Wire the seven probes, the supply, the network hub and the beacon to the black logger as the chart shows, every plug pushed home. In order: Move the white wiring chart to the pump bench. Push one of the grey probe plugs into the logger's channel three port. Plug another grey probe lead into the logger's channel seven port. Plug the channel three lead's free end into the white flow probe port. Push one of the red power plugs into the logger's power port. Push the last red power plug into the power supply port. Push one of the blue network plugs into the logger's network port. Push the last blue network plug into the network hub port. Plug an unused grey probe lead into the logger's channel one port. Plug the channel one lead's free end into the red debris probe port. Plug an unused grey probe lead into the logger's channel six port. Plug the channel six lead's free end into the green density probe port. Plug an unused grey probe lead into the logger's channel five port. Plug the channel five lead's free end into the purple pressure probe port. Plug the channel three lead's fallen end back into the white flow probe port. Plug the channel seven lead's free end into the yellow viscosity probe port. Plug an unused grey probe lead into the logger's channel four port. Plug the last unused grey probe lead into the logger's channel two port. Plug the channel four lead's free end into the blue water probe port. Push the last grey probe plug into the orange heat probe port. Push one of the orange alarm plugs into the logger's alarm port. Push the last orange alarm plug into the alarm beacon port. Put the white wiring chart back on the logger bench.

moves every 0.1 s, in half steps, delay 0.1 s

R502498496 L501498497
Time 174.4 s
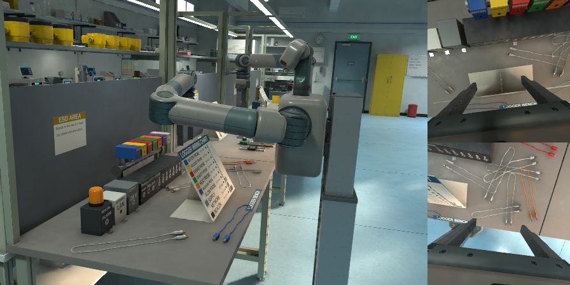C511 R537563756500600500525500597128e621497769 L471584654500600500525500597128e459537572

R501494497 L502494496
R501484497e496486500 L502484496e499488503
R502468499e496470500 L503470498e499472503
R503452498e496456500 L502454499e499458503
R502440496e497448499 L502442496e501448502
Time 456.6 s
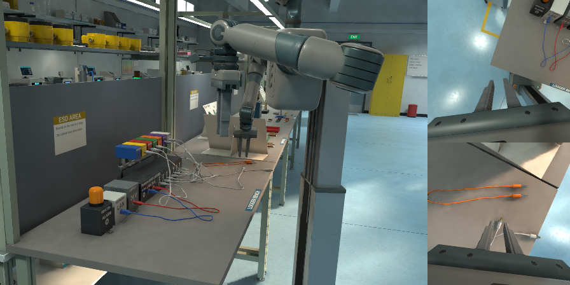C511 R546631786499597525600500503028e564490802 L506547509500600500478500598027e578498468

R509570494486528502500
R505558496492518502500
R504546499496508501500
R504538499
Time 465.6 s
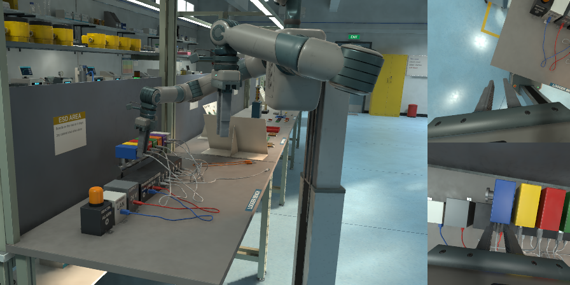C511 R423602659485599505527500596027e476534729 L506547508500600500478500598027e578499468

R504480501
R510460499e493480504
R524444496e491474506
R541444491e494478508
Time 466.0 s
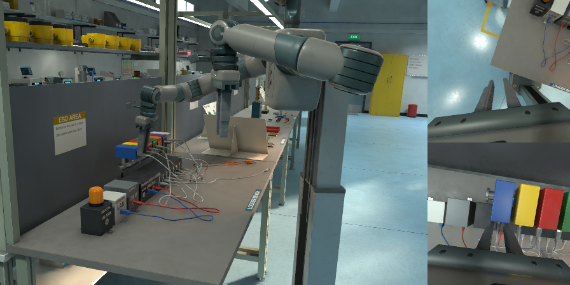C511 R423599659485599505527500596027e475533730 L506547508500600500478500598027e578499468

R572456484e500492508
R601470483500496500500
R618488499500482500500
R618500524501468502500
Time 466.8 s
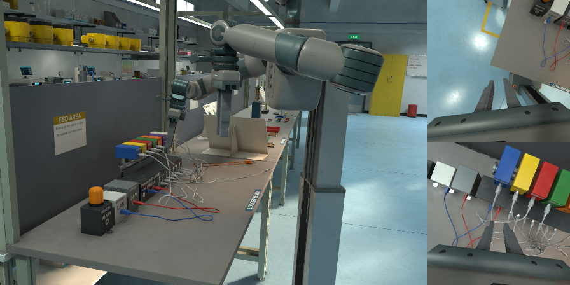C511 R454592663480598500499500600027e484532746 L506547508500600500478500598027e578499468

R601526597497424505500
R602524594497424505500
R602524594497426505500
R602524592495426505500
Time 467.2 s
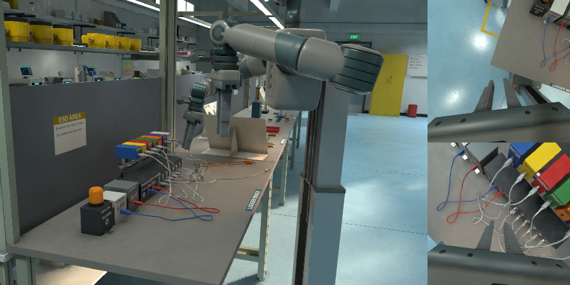C511 R472597680479597489453500588027e502527771 L506547509500600500478500598027e578499468

R602524594495426504500
R602524594495426504500
R604524594494426502500
R604522594492424502500
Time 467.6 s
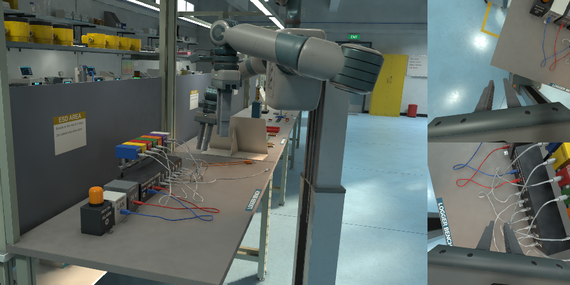C511 R490602697484596478419500558027e527516790 L506547509500600500478500598027e578499468

R601522591492426502500
R599522589492430502500
R596522588494432502500
R596522588494432500500
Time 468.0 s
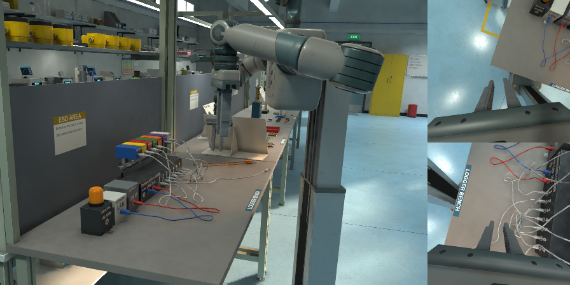C511 R508606714495595469401500516027e549503799 L506547509500600500478500598027e578499468

R597522590494430500500
R598522592493428498500
R602522594493426498500
R605522596493426496500
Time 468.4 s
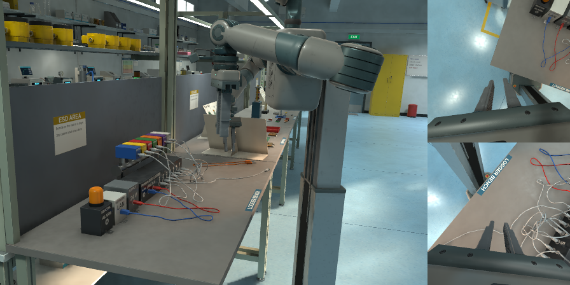C511 R525610730509594466404500473027e563493801 L506547509500600500478500598027e578498468

R608524599493424496500
R608524601495424495500e527484501
R607524604495424495500
R605522604496424495500
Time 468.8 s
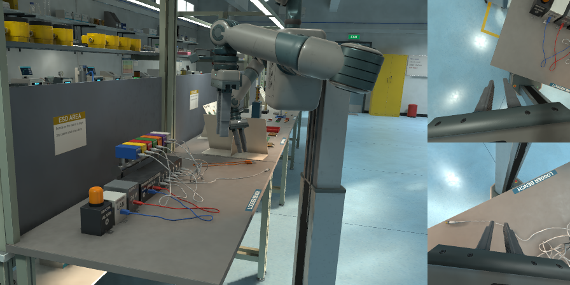C511 R544615747527592470426500433027e569488802 L506547509500600500478500598027e578499468

R606522606498424494500
R606524606498424492500
R598524602498428492500
R589528592500436494500
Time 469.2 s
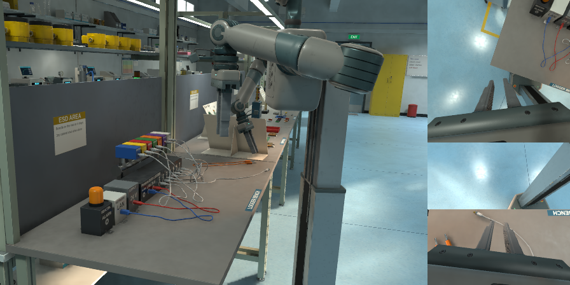C511 R563619766541590484465500407027e572486801 L506547509500600500478500598027e577499468

R567532571501450496500
R541536543501470498500
R517530518
R505518505500496500500
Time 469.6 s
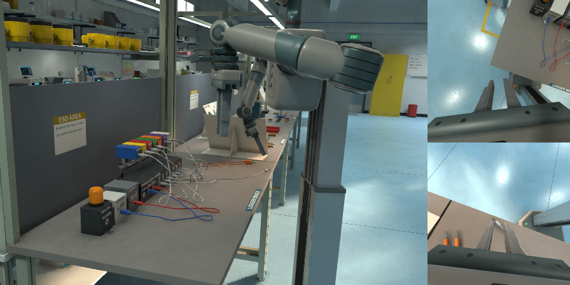C511 R576625780547588498497500400027e570487802 L506547509500600500478500598027e577499468

hold
hold
hold
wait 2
R501500498
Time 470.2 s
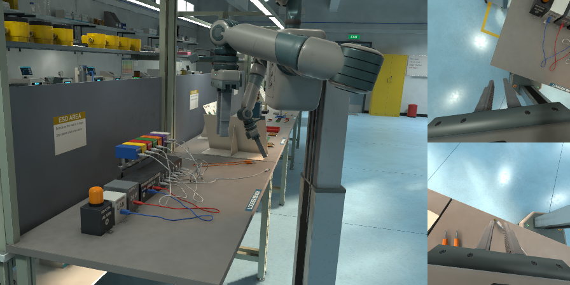C511 R577627781547588499498500400027e569489802 L506547509500600500478500598027e577499468

hold
hold
hold
R504504499500490500500
R506510498500478500500
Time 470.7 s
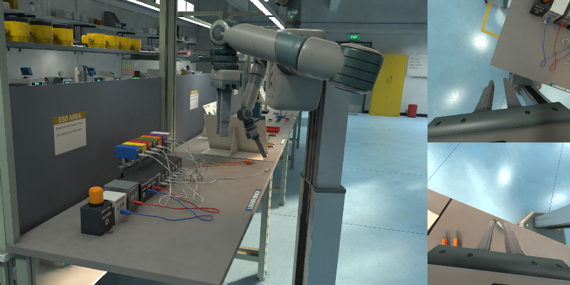C511 R577627780547588499498500400027e569489802 L506547509500600500478500598027e577499468

R510518497500464500500
R512524497500452500500
R512530497501440502500
R510536497501434502500
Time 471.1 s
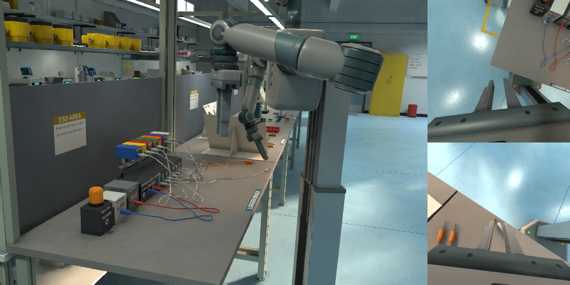C511 R578631780546588510522500403027e566493802 L506547509500600500478500598027e577499468

R510538497500430500500
R510536497500430500500
R509534495500436500500e466556491
R507530496501448502500e470550489
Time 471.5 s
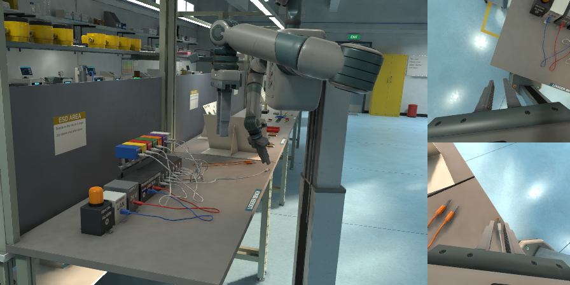C511 R580638780538588528561499421027e561503801 L506547509500600500478500598027e577499468

R501530498501464502500e476544490
R504532499500478500500
R504534499
R502534501500496500500
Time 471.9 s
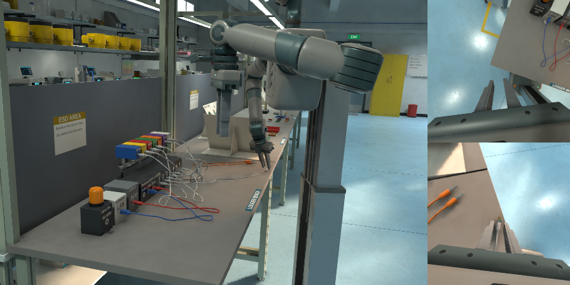C511 R580644779530588536577500436027e557511799 L506547509500600500478500598027e578498468

R502522499
R502510501500500500473
hold
hold
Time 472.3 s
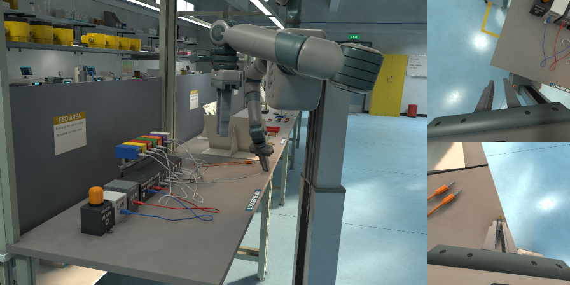C511 R580647779530588536578500437013e555515798 L506547509500600500478500598027e578498468

hold
R502496499
R499482496
R496462493
R493436489
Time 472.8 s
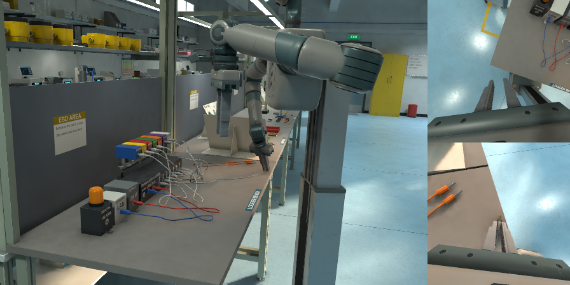C511 R580646779530588536578499437013e555514798 L506547509500600500478500598027e578498468

R492420488
R492424488
R494442491
R496466495
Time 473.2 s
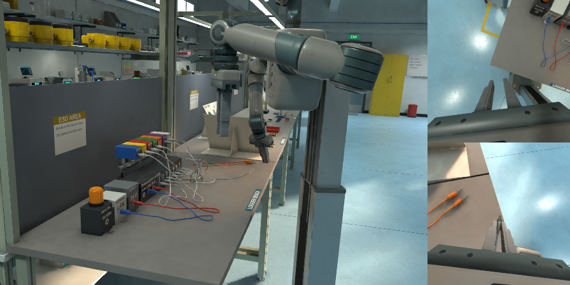C511 R578633777530588536577500437013e560505800 L506547509500600500478500598027e578498468

hold
hold
hold
hold
R494494500501512502500
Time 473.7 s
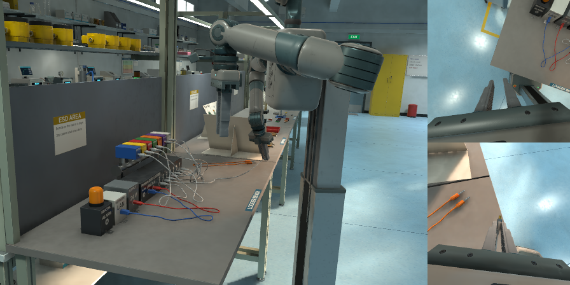C511 R578630776530588536577500437013e562501801 L506547509500600500478500598027e578498468

R483488498501524502500
R468480498499542502500
R457476495498558501500
R447470494499570502500
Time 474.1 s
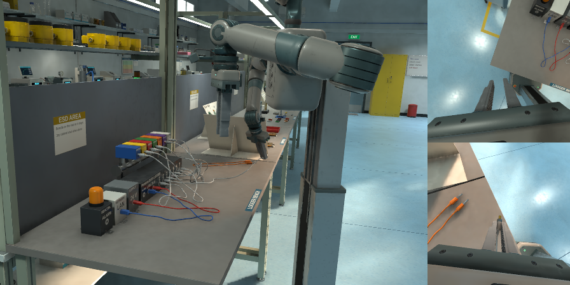C511 R574627776535589530565500424013e563499801 L506547509500600500478500598027e578498468

R442468491499576502500
R440466492499578504500
R437466490499578504500
R436466486499578504500
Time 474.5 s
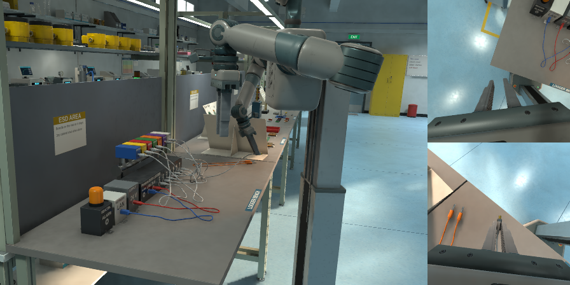C511 R563622775544589511523500403013e566492802 L506547509500600500478500598027e578498468

R436466484499578504500
R434466477499578504500
R431468473501578504500e517492502
R431468467501578502500
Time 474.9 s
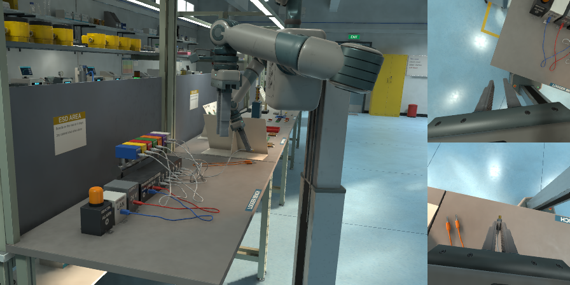C511 R551616772541591489474500403013e569488802 L506547509500600500478500598027e578498468

R429470461501578502500
R430470455501578504500
R428470449501578504500
R429470445503578503500
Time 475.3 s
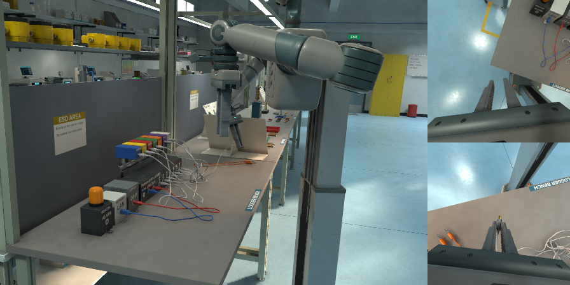C511 R538611764530591472431501427013e571487801 L506547509500600500478500598027e578498468

R428470443503580503500
R426470441503580503500
R426470441502578501500
R427470443502578501500
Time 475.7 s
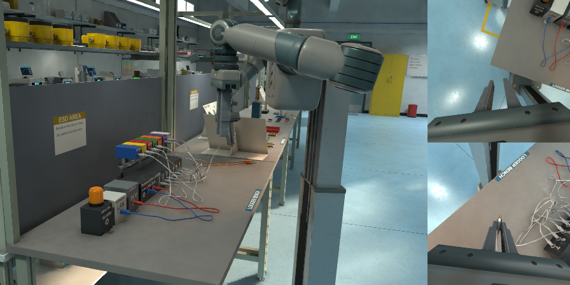C511 R524605754512592464405501469013e573485801 L506547509500600500478500598027e578498468

R427472445502578501500
R430472449502578501500e500510500
R431472451502574501500
R431474452502572501500
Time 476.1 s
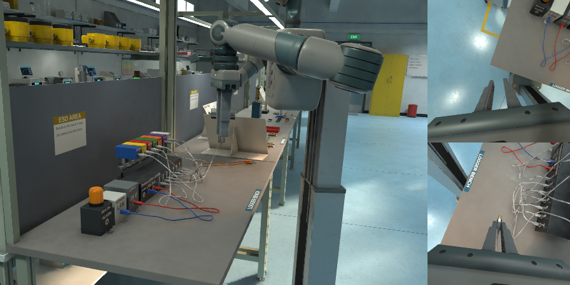C511 R511601745494593464401500517013e573485801 L506547509500600500478500598027e578498468

R433478452500570500500
R433480452498570501500
R432482454498570501500
R429484453499570502500
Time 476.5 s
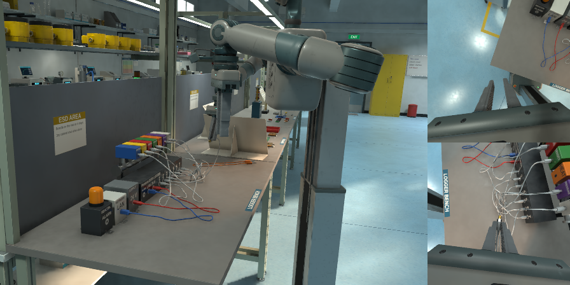C511 R498597736480593470418500557013e569488802 L506547509500600500478500598027e578498468

R427486454499570502500
R427488452497570505500
R422490451496572507500
R417492448496576509500
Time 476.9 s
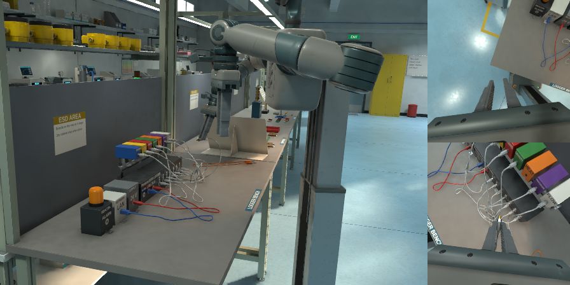C511 R485595727468593481449500586013e556495801 L506547509500600500478500598027e578498468

R413494447496578509500
R411494446499578511500e355576446
R410498452501576510500e354574436
R412504458501570510500e364568427
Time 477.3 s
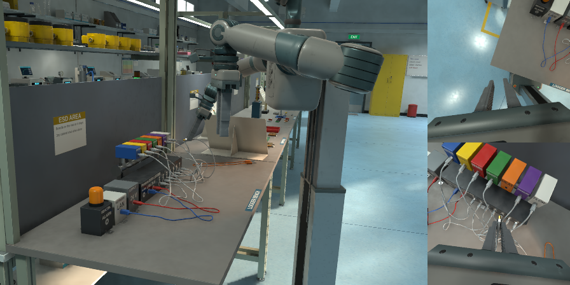C511 R469594718457590498494500600013e535508795 L506547509500600500478500598027e578498468

R420516472500552508500
R428526488502534506500
R441530504501518504500
R455530510
